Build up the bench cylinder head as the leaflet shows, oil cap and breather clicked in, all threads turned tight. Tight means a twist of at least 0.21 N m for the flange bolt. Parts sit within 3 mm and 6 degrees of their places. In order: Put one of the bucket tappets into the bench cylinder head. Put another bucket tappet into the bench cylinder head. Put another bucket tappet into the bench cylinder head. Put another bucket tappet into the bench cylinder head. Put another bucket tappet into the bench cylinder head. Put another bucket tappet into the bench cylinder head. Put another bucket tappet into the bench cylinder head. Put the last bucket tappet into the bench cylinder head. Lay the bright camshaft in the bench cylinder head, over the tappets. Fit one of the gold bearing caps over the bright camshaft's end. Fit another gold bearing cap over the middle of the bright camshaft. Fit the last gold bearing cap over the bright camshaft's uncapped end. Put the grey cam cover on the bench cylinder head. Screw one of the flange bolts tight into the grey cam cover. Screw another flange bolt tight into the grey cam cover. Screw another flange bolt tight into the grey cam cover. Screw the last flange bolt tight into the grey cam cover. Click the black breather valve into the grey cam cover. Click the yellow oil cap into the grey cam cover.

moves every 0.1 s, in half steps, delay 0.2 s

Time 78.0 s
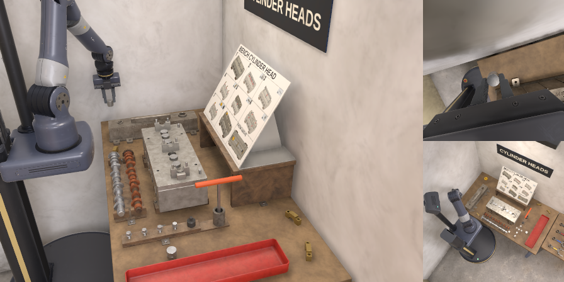C530 R386672651496599514596500528026e368549591

R551440427
R556462416
R562480410
R563490408
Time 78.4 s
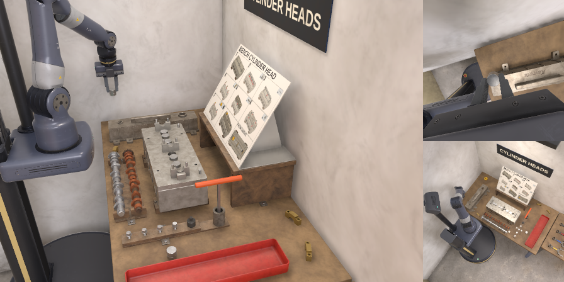C530 R396658636496599514596500528026e364545573

R563496408
R564498409
R565500408
R565500408
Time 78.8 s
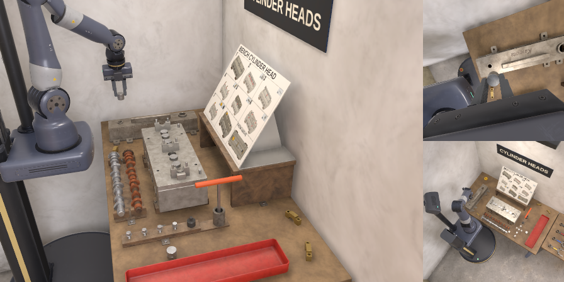C530 R409656616496599515596500528026e361544566

R565498408
R565498408
R565498408
R566500406
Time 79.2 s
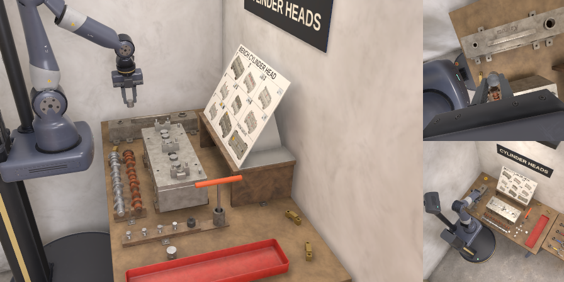C530 R422656597496599515596500528026e363544565

R565500408
R565500408
R566498406
R565498408
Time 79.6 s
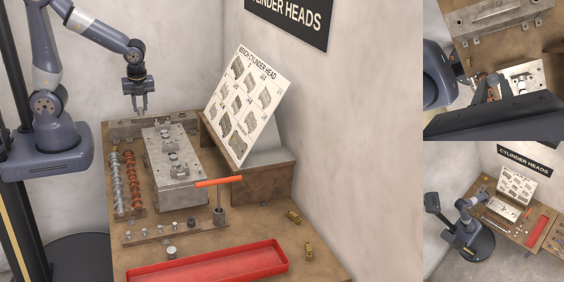C530 R436655576496599515596500528026e372545564

R566498406
R564500409
R565500408
R564500409
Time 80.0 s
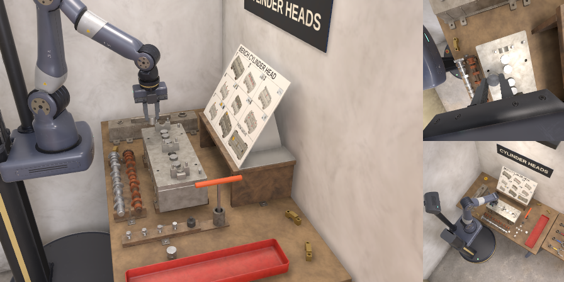C530 R450654556496599514596500528026e383548559

R562502410
R553518424
R539538446
R523548469
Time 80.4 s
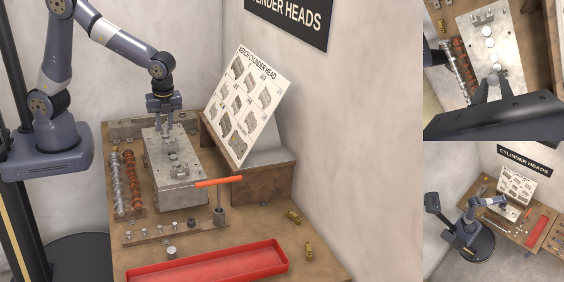C530 R462656538496599514596500528026e396554551

R508550488
R501542498
R499530502
R497514501
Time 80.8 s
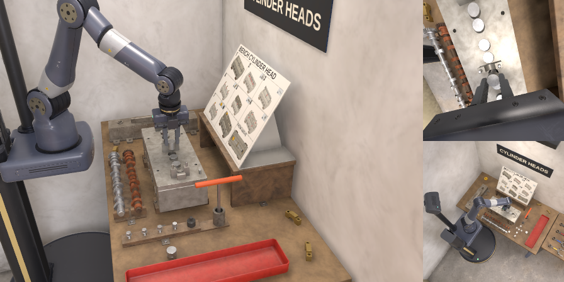C530 R465666533496599514596500528026e403558548

hold
hold
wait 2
R497508501
R496516503
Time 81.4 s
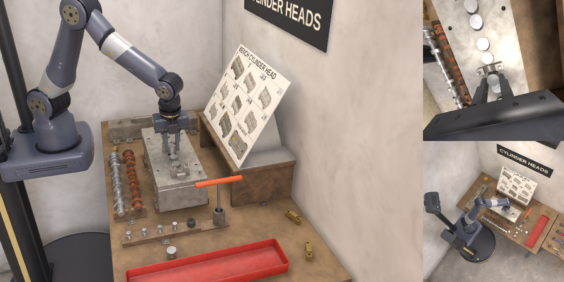C530 R465668533496599514596500528026e404559547

R496520503
R497518501
R498516499
R498512499
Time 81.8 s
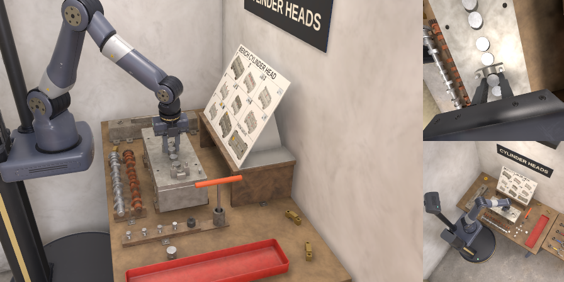C530 R465672534496599514596500528026e406560547

hold
hold
hold
R498500499500498500514
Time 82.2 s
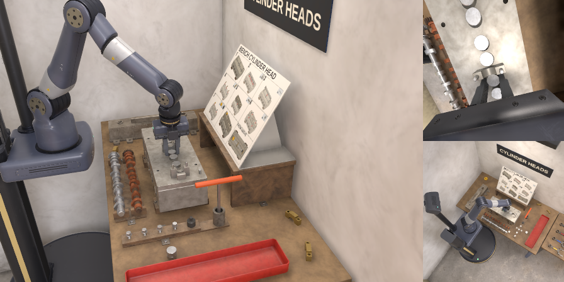C530 R465674534496599514596500528026e407560546

hold
hold
R499498502
hold
hold
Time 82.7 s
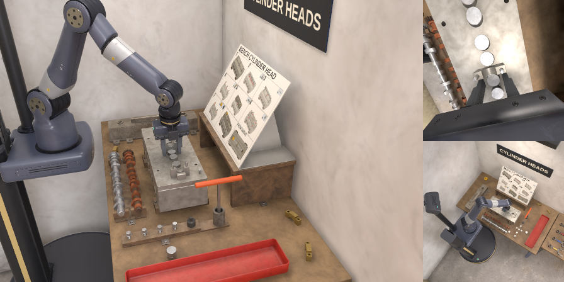C530 R465674534496599514596500529040e407560546

hold
R498488499
R498470499
R500444500
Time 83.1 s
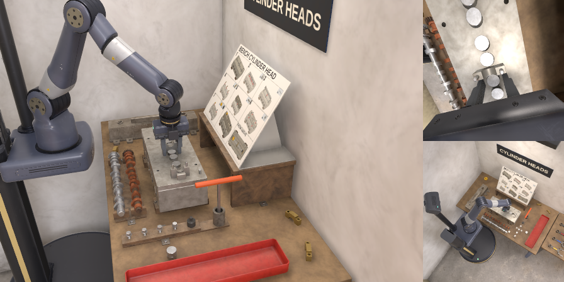C530 R465673534496599514596500529040e406560547

R500426500
R497416501
R497418501
R500436500
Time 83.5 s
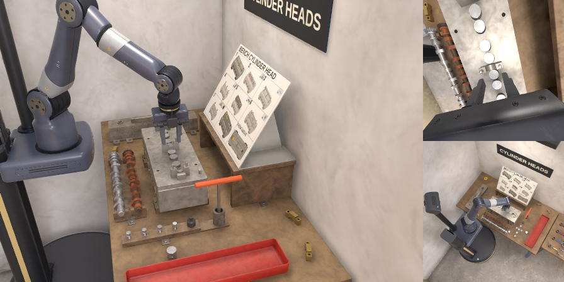C530 R465659534496599514596500529040e399556549

R500460500
R498484499
hold
hold
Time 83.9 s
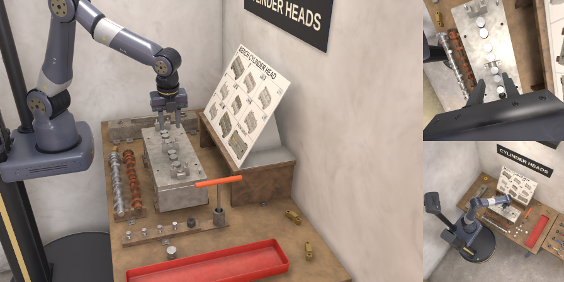C530 R465649534496599514596500528040e395553550

hold
B500498500
B500492500
B501482500
B501472500
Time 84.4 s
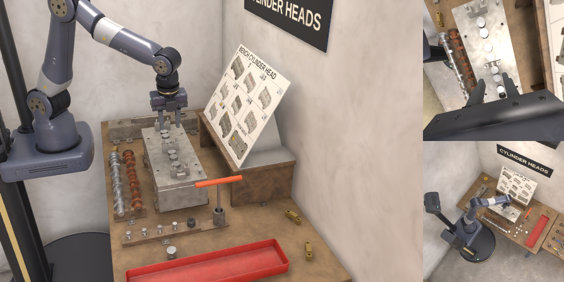C530 R465649533496599514596500528040e396554549

B500463500
B500456500
B501448500
B501442500
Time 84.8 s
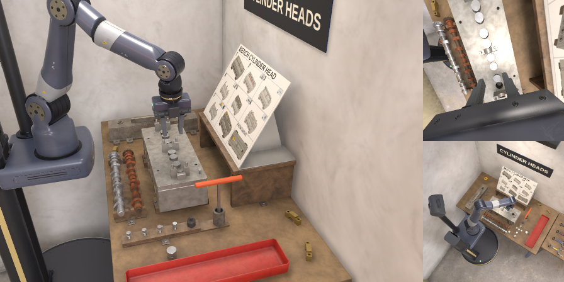C530 R469649518496599514596500528040e400554534

R501500498 B501439500
B501435500
B501431500
B501430500
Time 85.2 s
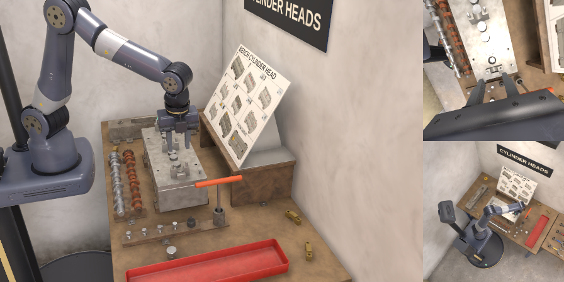C530 R477649493496599514596500528040e407554509

B501433500
B501435500
B501438500
B501441500
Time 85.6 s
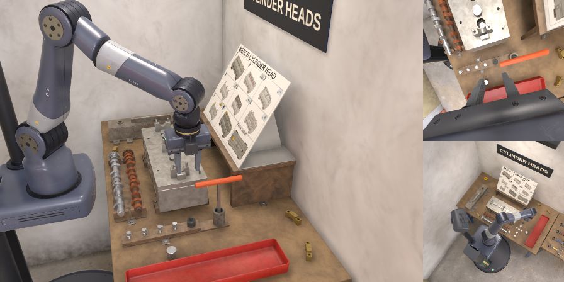C530 R485649464496599514596500528040e416554480

B500449500
B500455500
B500463500
B501472500
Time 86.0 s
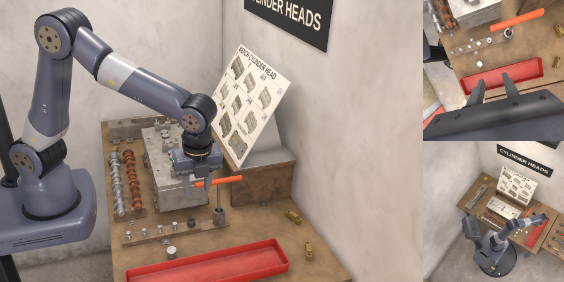C530 R491649441496599514596500529040e422554458

B501480500
B500490500
hold
hold
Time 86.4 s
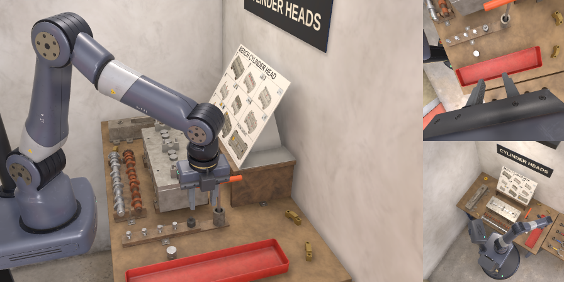C530 R494649432496599514596500528040e425554449

hold
hold
R498486499500500500504
R495478502
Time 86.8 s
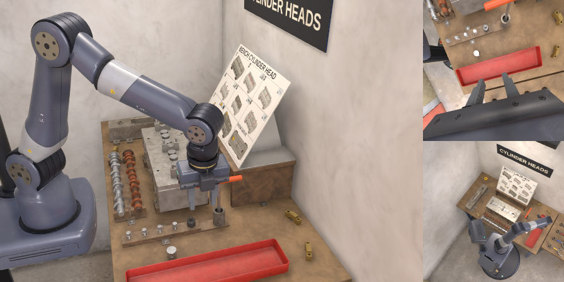C530 R494649433496599514596500528040e424554449

R477492515496500498500
R454516528492500498500
R438536538490500497500
R432554541488500496500
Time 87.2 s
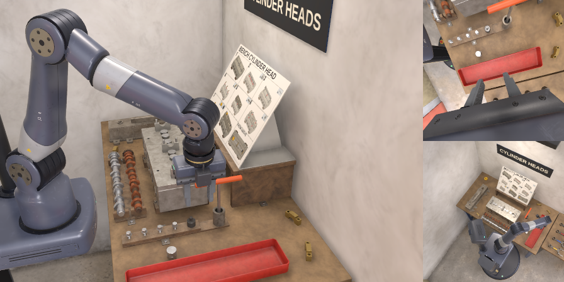C530 R489648436497599511596500528044e419551452

R437566540488500496500
R448572532490500497500
R460578525494500499500
R470584519496500500500
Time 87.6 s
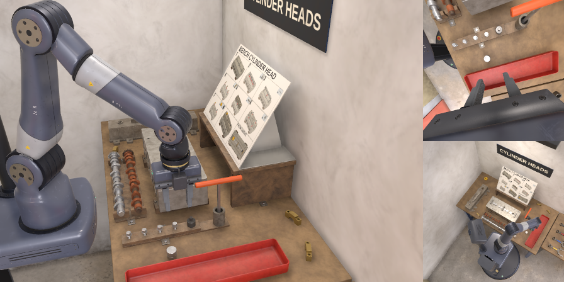C530 R476662444499600503596500529044e413549456

R480582512
R486580506498500499500
R491576504
R495570502
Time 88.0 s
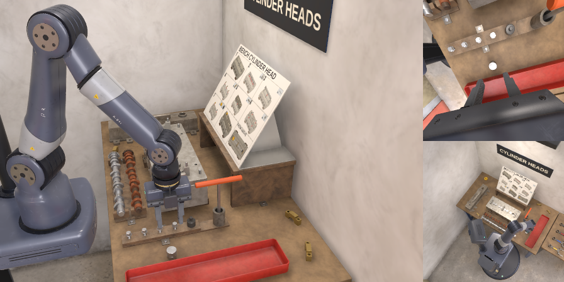C530 R471680448499600500596501529044e423552456

R497554501
R498534499
R500516500
hold
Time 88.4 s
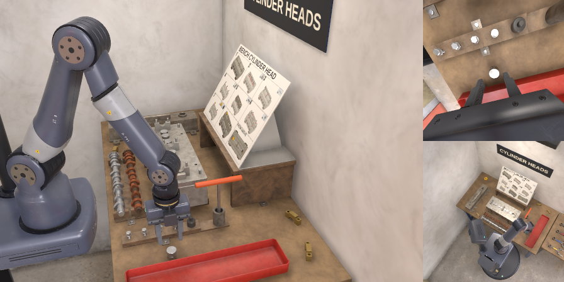C530 R470692448499600500596500529044e434558454

hold
hold
hold
R501516498498502499500
R501532498
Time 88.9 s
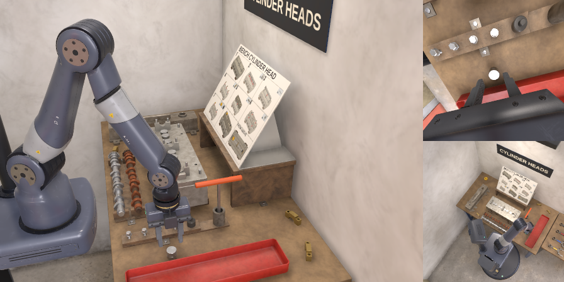C530 R471693448500600500596500529044e434558454

R500540500
R500534500
R498520499
R498506499
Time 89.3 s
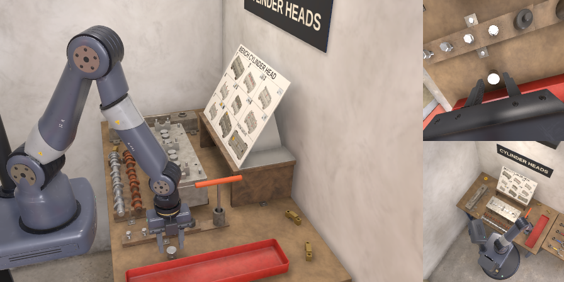C530 R471701448500600500596500528044e441563453

hold
hold
R500498500500500500473
hold
hold
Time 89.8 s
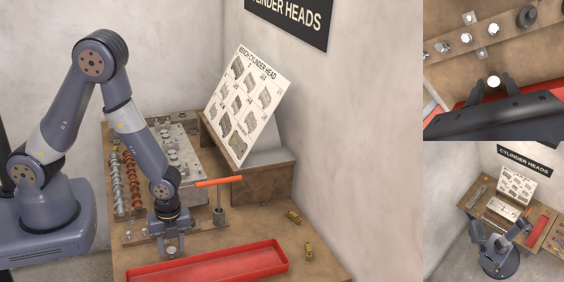C530 R471701448500600500596500528043e442563453

hold
hold
hold
hold
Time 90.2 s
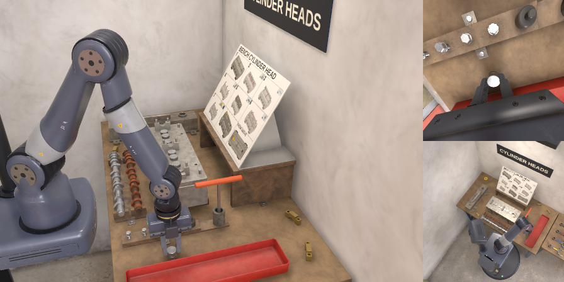C530 R471701448500600499596500528026e442563453

hold
R498488499
R498472499
R498446499
R500424500
R500408500
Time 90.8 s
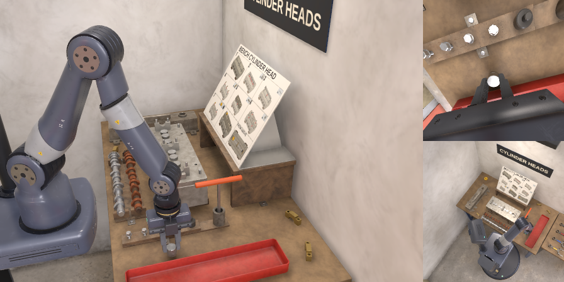C530 R471695448500600499596500528026e436559454

R499400502
R497396510
R498400521
R499406542
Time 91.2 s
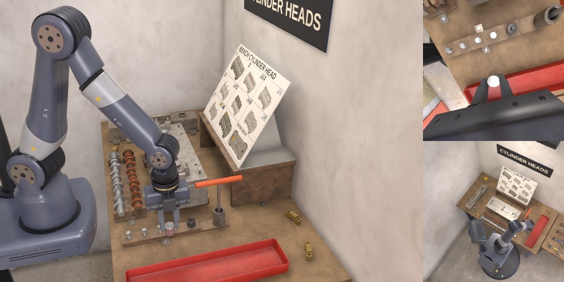C530 R471674449500600499596500528026e418550457

R500418561
R500440579
R500460592
R500476601
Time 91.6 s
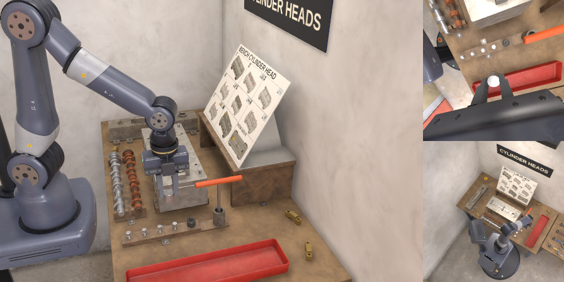C530 R471656461500600499596500528026e404546462

R501490604
R502498606
R501502604
R501504604
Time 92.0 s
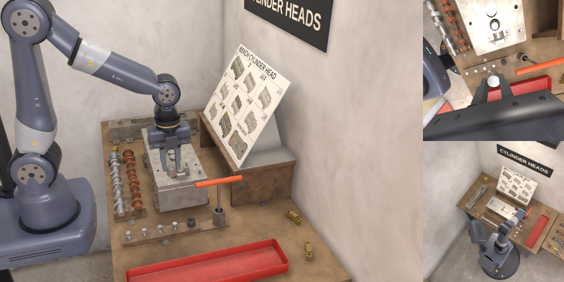C530 R471653484500600499596500528026e404546467

R501508599
R499526580
R499544558
R501550530
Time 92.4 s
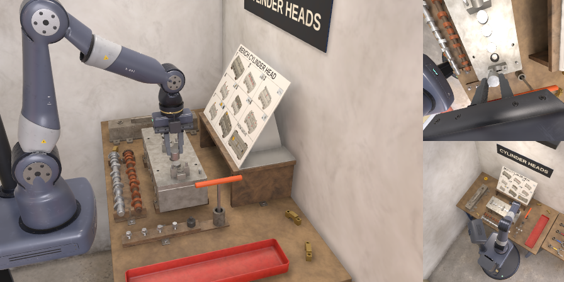C530 R472655504500600499596500528026e410548474

R502548510
R500540500
R499530497
R499516497
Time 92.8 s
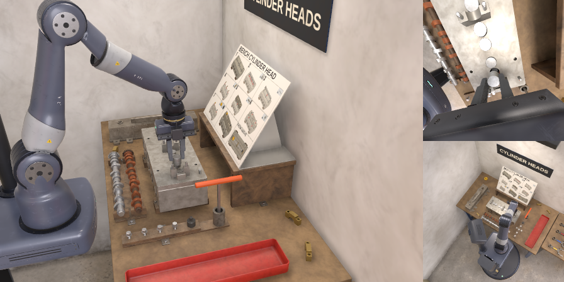C530 R472666508500600499596500528026e416551478

hold
hold
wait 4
R502510496
R505520496
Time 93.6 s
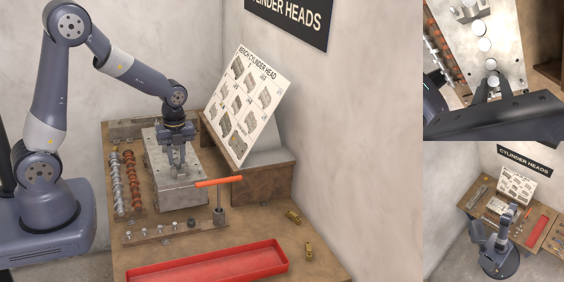C530 R472668508500600499596500528026e417551479

R505522496
R501518498
R498518499
R498516499
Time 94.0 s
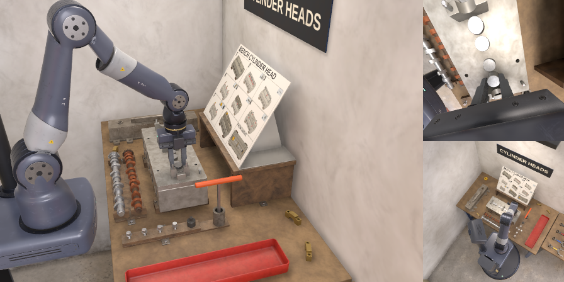C530 R473671508500600499596500528026e420553480

hold
hold
hold
R499500497502500501514
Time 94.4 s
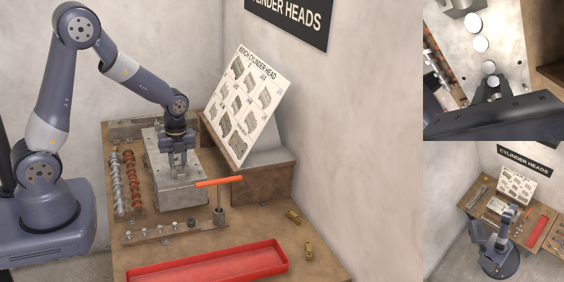C530 R473674508500600499596500528026e422553481

hold
hold
hold
hold
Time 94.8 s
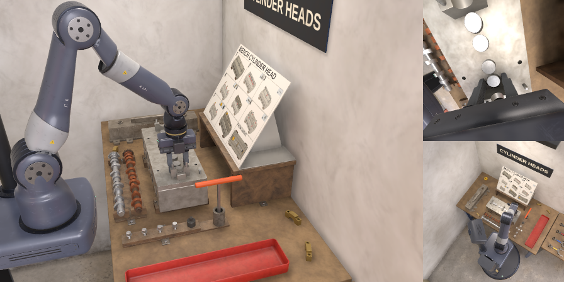C530 R473674508499600500596500528040e422554481

hold
R500486500
R497470501
R481450506
R460442513
